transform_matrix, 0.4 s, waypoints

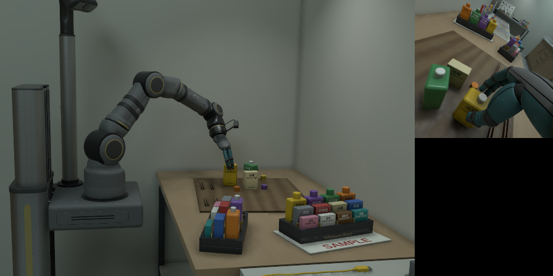R 504 127 86, 26 -6 -96, -15 -99 2, 42, tips 13 12 104, 17 67 106, 3 66 106. Base. Camera 70 -1605 470, 19 97 -16, 98 -19 2
matrix: 0.954 -0.149 0.259 0.504 -0.138 -0.989 -0.057 0.127 0.265 0.019 -0.964 0.086; gripper: 0.042; thumb: 0.013 0.012 0.104; index: 0.017 0.067 0.106; middle: 0.003 0.066 0.106
base: 0.000 0.000 0.000

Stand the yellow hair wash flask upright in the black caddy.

matrix: 0.954 -0.148 0.259 0.504 -0.138 -0.989 -0.057 0.127 0.265 0.019 -0.964 0.086; gripper: 0.027; thumb: 0.013 0.020 0.104; index: 0.017 0.058 0.106; middle: 0.003 0.058 0.106
